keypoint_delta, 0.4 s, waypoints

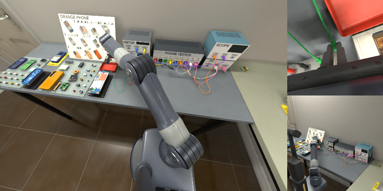R -180 496 639, 11 91 41, -96 0 27, 10. Base. Camera 1354, 0 84 54, 100 0 0

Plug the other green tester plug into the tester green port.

R530452444489499503508499497 B500500500
